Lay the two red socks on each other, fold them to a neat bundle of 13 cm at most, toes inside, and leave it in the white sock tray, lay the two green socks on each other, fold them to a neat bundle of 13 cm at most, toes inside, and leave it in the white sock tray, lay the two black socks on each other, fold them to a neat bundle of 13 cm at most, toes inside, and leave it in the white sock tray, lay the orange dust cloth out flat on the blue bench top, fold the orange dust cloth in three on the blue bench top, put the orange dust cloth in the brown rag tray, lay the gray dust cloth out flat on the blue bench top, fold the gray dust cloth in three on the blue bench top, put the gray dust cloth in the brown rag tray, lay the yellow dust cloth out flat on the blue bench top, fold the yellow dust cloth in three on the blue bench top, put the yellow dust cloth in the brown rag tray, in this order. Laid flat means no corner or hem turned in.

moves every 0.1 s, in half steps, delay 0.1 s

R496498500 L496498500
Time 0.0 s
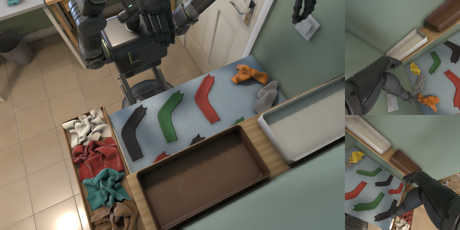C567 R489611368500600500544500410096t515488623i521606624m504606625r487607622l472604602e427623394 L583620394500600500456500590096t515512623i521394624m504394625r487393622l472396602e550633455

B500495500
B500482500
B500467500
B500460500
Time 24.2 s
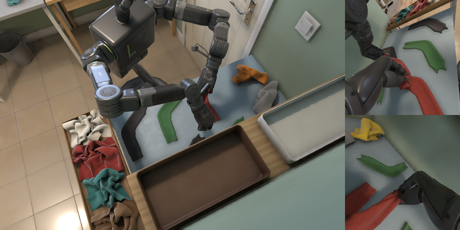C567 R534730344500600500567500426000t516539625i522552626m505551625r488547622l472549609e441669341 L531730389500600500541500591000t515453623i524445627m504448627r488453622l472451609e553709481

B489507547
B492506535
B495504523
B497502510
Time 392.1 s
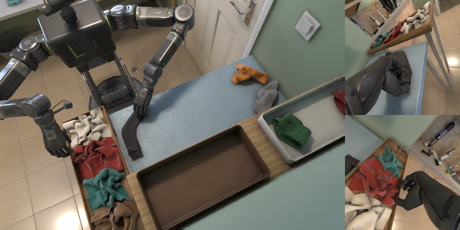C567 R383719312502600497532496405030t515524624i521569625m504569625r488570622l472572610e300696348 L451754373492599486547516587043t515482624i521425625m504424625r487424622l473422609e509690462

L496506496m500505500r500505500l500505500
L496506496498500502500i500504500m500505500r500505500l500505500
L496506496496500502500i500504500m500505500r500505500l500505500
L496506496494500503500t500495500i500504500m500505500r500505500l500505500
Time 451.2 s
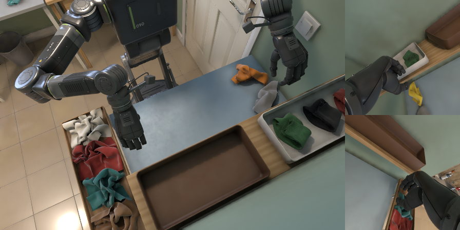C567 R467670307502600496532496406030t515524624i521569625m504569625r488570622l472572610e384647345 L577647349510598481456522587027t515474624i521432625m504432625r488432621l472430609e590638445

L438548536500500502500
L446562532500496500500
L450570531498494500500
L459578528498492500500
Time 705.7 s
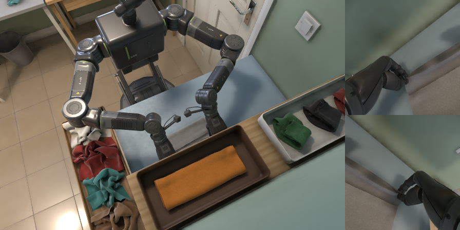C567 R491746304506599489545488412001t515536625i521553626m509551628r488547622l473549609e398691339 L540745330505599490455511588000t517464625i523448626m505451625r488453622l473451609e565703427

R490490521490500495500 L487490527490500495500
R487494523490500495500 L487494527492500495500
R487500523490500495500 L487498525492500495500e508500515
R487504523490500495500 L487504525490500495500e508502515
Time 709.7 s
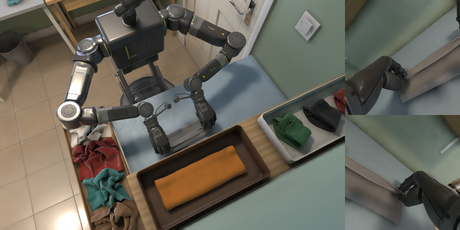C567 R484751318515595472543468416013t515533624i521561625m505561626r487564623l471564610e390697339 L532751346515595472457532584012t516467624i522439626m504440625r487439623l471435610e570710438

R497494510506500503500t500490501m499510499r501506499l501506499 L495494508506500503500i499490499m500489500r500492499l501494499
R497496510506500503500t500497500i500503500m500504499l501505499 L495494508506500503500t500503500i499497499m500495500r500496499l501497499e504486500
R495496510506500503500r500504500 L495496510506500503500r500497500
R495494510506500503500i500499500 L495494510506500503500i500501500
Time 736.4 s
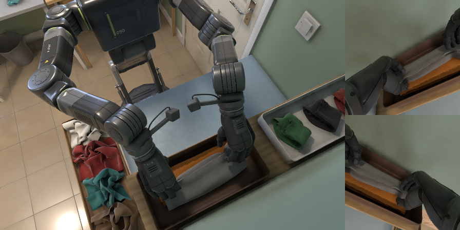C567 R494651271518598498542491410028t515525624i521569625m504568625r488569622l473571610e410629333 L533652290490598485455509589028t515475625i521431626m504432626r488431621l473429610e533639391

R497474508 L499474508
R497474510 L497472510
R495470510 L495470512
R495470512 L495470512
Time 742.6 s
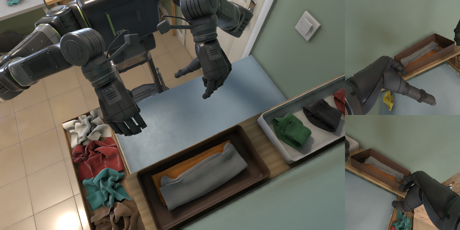C567 R473631305521597491540483410042t524504625i521563625m504558621r487559619l473560609e380621335 L518631327494597478455517588056t565527605i521438626m505474592r492475590l482471587e550640404

Rt509479495m501490494r502490495l503491497 Lt506500497m500500496r500502494
Rt509481494m500490493r502490494l503491496 Lt510500494m500500496r500500496l503500496
Rt509485493m500490493r501490494l504491496 Lt512502490m500500496r500500496l503500496
Rt509486492m500491493r501491493l504492495 Lt512502490m500499497r500500496l503500496
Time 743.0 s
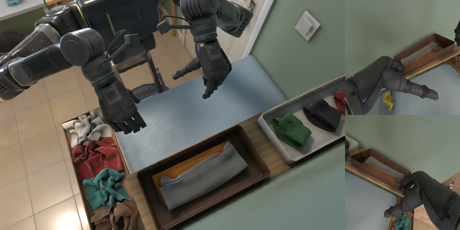C567 R473631305521597491540483410058t534482620i521562625m505548615r489548613l476550605e380621335 L518631327494597478455517588050t575522603i521438626m505474588r492477584l482473582e550640404

Rt510491493m500491492r501491493l503492495 Lt511501489m500499497r499499496l503500496
Rt509495495m500492492r501491493l503492494 Lt510500490m500499497r499499497l503500496
Rt511499496m500492491r501492492l503493494 Lt509500490m500499496r499499497l503500496
Rt509500497m500493491r501492492l503493494 Lt505500495r499499497l503500496
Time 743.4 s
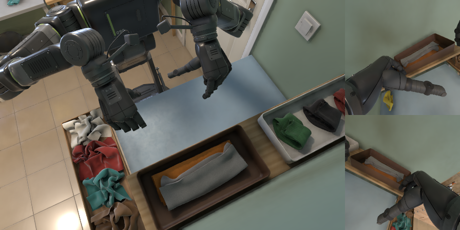C567 R473631305521597491540483410064t545471612i521562625m505537606r490537605l479540598e380621335 L518631327494597478455517588051t589522591i521438626m505473584r492477579l482473578e550640404

Rt508500497m500493491r501493492l504493493 Lt505499495m500499496r499499497
Rt508500497m500494491r501494491l504494493 Lt504497498m500499497r499498497l502499496
Rt507500497m500495491r501494491l504494493 Lt508486498m500499497r499498497
Rt508501497m500497493r501495491l504495493 Lt508479500m500498497r499498497l502499497
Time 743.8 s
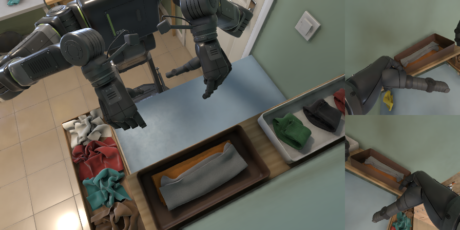C567 R473631305521597491540483410059t557471609i521562625m505528594r491528594l481532590e380621335 L518631327494597478455517588047t596517586i521438626m505471579r492475575l482473574e550640404

Rt509501497m500499495r501496492l504497494 Lt507477498m500498497r500498497l502499496
Rm500500496r500498493l503499495 Lt505474499m500498497r500498497
Rt508500495m500501496r500499495l503500496 Lt504481496m500498497r499498497l502499496
Rt511498491m500501496r499500496l503500496 Lt505492494m500498497r499498497l502499496
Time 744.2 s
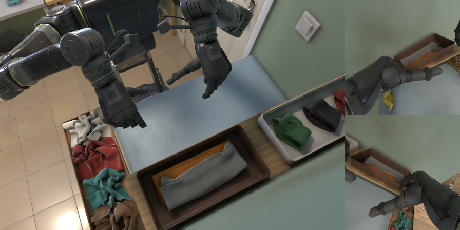C567 R473631305521597491540483410053t567476607i521562625m505526587r492523585l482527583e380621335 L518631327494597478455517588020t605489584i521438626m505469575r492473571l482472570e550640404

Rt510498492m500501496r500500496l503500496 Lt503496494m500498497r499498497
Rt506500496m500501496r499501496l503500496 Lt502495496m500498497r499498497l502499497
Rt506501496m500501496r500501497l503500496 Lt502490495m500498497r499498497l501499497
Rt509502494m500501497r499501497l503500496 Lt501488495m500498497r499498498l501499497
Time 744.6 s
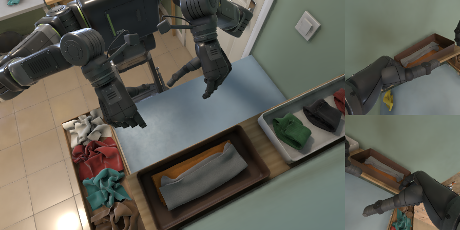C567 R473631305521597491540483410056t577474599i521562625m505528581r492523580l482527579e380621335 L518631327494597478455517588013t609480578i521438626m505466571r492471567l482471566e550640404

Rt509502494m500501497r499501497l503500496 Lt501488494m500498497r499498498l501499497
Rt508502494m500502497r499501497l502500496 Lt500490493m500498497r499498498l501498497
Rt509500490m500502497r499501497l502501496 Lt500491493m500498497r500498498
Rt510515497m500502497r499502497l502501496 Lt500492494m500498498r500498498l501498497
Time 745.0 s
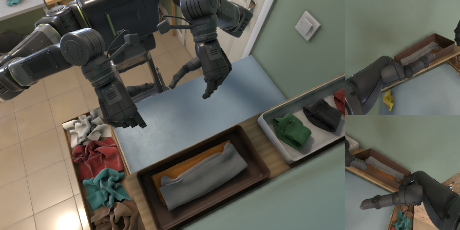C567 R473631305521597491540483410051t590480592i521562625m505530577r492525575l481527574e380621335 L518631327494597478455517588000t610465569i521438626m505463567r491468563l481469562e550640404

Rt509520498m500502496r499502497l502501496 Lt501493494m500497498r500497498
Rt507526502r500502497l502501496 Lt501494493m500497498l500498497
Rt506522497m500502497r500502497l502501496 Lt502496492r499497498
Rt506513495m500502497r499502497l502501496 Lt502496492r499498498l500498498
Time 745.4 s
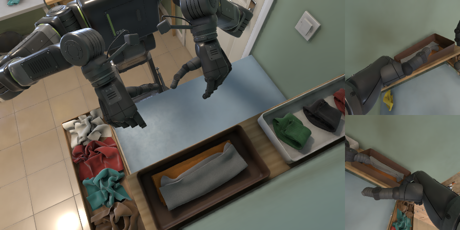C567 R473631305521597491540483410030t600502590i521562625m505532573r492526571l481528570e380621335 L518631327494597478455517588000t611458562i521438626m505460565r491465561l481467560e550640404

Rt504510495m500502497r499502497l502501496 Lt502497493r499498498l500498498
Rt501509497m500502497r499502498 Ll500498498
Rt500510498m500502497r499502498l501501497 Ll500498498
Rt500511498m500502497r499502498l501501497 Lt500499499l500498498
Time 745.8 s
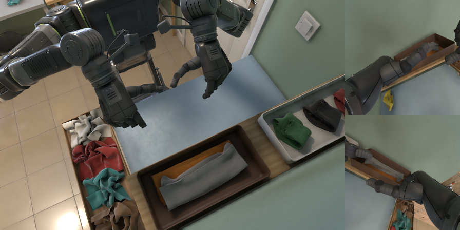C567 R473631305521597491540483410015t604519585i521562625m505535569r492529567l481529566e380621335 L518631327494597478455517588000t613454554i521438626m505460564r490463559l480464557e550640404

Rt500511496m500502497r499502498l501501497 Ll500498498
Rt500511495m500503498r499502498l501502497 Ll500498498
Rt501509494m500503498r499502498l501502497
Rt502506493m500503498r499502498
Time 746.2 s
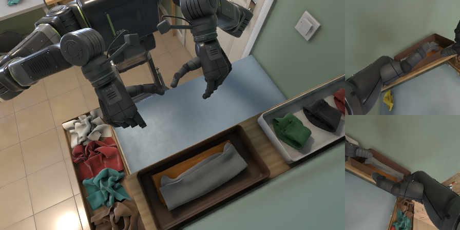C567 R473631305521597491540483410003t604532579i521562625m505538566r491532564l481531562e380621335 L518631327494597478455517588000t613453553i521438626m505460564r490462558l480462555e550640404

R500498500t503505493r500503498l501502497 L500498500
R505500487t503504493r500503498 L509500491498500498500
R514504467498500502500t503504493r499503498l500502497 L518504478498500496500
R522510448496500504500t503504493r499502498 L530508461501498494500
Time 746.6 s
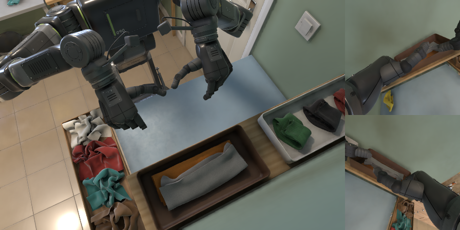C567 R474631303521597491540483410000t608537571i521562625m505540564r491535561l481533560e380621335 L519631326495597477455518587000t613453553i521438626m505460564r490462558l480462555e550640404

R527514437493498505500t503504492r499502498l500502498 L539512452501498494500
R527516435493498505500t503504492r500502498l500502498 L540514450501498492500
R525516438493498505500t502504492l500502498 L537518454499498492500
R522518446493500505500t502504492l500502498 L531518459499498492500
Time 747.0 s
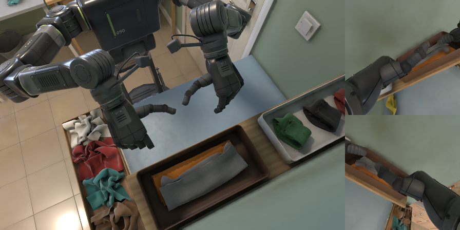C567 R479635290518598488542481411000t611542562i521562625m505540564r490537559l480536557e387622333 L527634316499598479455519587000t613453553i521438626m505460564r490462558l480462555e549640402

R519518454494500503500t501504493l500502498 L528520465499498494500
R518520462494500503500 L521520470501498494500
R516522467496500504500 L519522474501498494500
R515526473495500506500 L513524475501500494500
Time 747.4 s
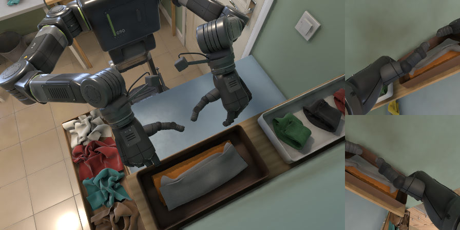C567 R482639281514598485543480412000t613547554i521562625m505540564r491538558l479538555e393624333 L532639309504598479454520587000t613453553i521438626m505460564r490462558l480462555e547640400

R512528479496500504500 L510528479501500494500
R512530483496500504500 L510530483503500494500
R510532485498500504500 L508532485503500494500
R507532489498500504500 L505532488
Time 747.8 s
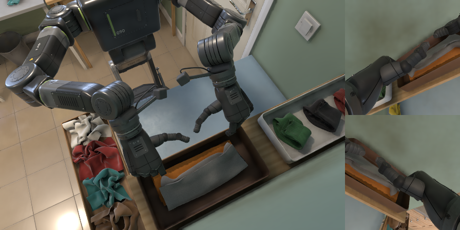C567 R485645276511598482544479413000t613547553i521562625m505540564r491538558l479538555e397626332 L535645304508598481455520587000t613453553i521438626m505460564r490462558l480462555e545642399

R507530493498500504500 L505532492500500498500
R504528496 L504528496500500498500
R504526498 L502526498
R500522500 L500522500
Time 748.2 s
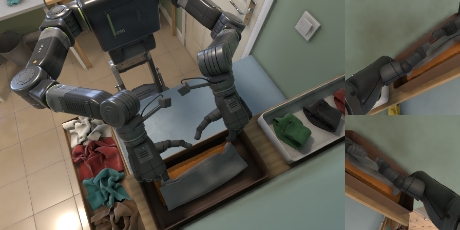C567 R486652274509598481544479413000t613547553i521562625m505540564r491538558l479538555e398629331 L536652302509598482456521587000t613453553i521438626m505460564r490462558l480462555e545646398

R500520502 L500520500
R500516502 L500516502
R500514502 L500514502e504502502
R500510502 L500510502
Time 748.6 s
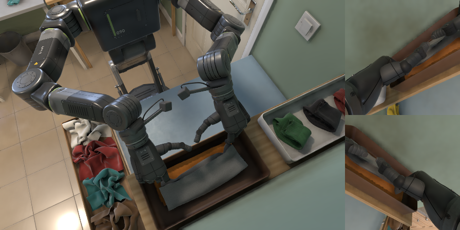C567 R486656273509598481544479413000t613547553i521562625m505540564r491538558l479538555e398631331 L536656301509598482456521587000t613453553i521438626m505460564r490462558l480462555e545648399

R500506502 L502506504
L500502504
hold
R500498504
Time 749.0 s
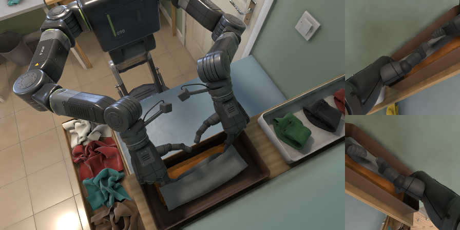C567 R486657273509598481544479413000t613547553i521562625m505540564r491538558l479538555e398632331 L536657301509598482456521587000t613453553i521438626m505460564r490462558l480462555e546649399

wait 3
R500498502 L500498502
R500500502 L500500500
R500502502 L502502500
R500504502 L502504500
R500502500 L502502500
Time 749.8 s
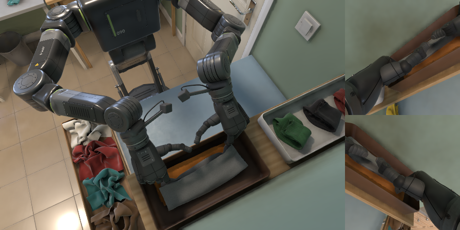C567 R486658273509598481544479413000t613547553i521562625m505540564r491538558l479538555e398632331 L536658301509598482456521587000t613453553i521438626m505460564r490462558l480462555e546649399

R498502500 L502502498
R498502502 L502502498
R498504502 L502504498
L502504498
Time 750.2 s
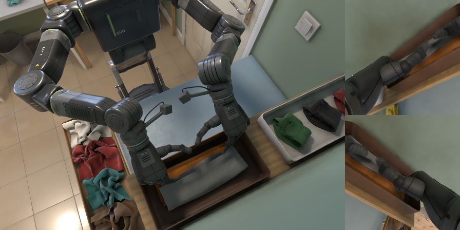C567 R486659273509598481544479413000t613547553i521562625m505540564r491538558l479538555e398633331 L537659300509598482456521587000t613453553i521438626m505460564r490462558l480462555e545649399

R498502502 L502502498
R496502504 L504502498
R496504504 L504502498
R496502502
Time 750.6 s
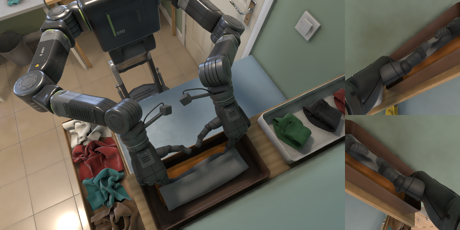C567 R486660273509598481544479413000t613547553i521562625m505540564r491538558l479538555e397633331 L537660299509598482456521587000t613453553i521438626m505460564r490462558l480462555e545649399

R496502502 L502500502
R494500501 L504500504
R494500503500500502500 L503500506
R494498503 L503498508500500498500
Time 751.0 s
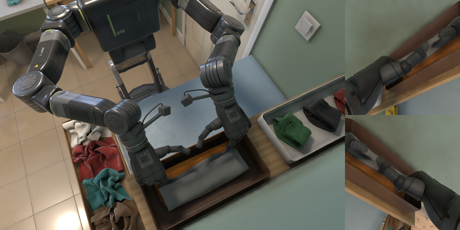C567 R485660272509598481544479413000t613547553i521562625m505540564r491538558l479538555e396634331 L538660299509598482456521587000t613453553i521438626m505460564r490462558l480462555e545650399

R492498503498500502500 L503498510
R492498503 L505498511
R492498503 L503498508500500498500
R492498503 L503498506
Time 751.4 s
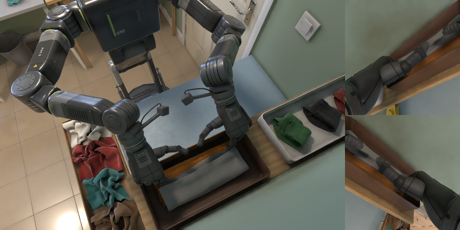C567 R484660273508598481545479413000t613547553i521562625m505540564r491538558l479538555e395634331 L539660301510598482456521587000t613453553i521438626m505460564r490462558l480462555e546650400

R492498501 L501500506
R492500501 L501500506502500498500
R492500503 L501498506
R492498503 L501496506
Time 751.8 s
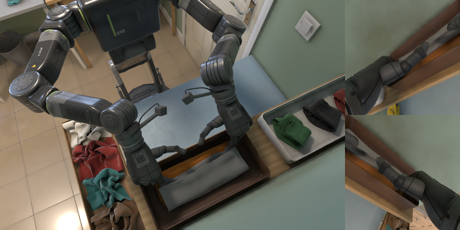C567 R482661272508598480545479413000t613547553i521562625m505540564r491538558l479538555e394634331 L539661301511598482456521587000t613453553i521438626m505460564r490462558l480462555e547650400

L501498506
R496498504 L501498506
hold
R498498502
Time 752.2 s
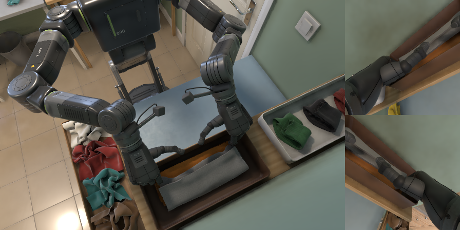C567 R481661272508598481545479413000t613547553i521562625m505540564r491538558l479538555e393634331 L540661302512598483456521588000t613453553i521438626m505460564r490462558l480462555e547650400

L500498504
L500498504500500498500
hold
hold
R500492504 L500492502500500502500
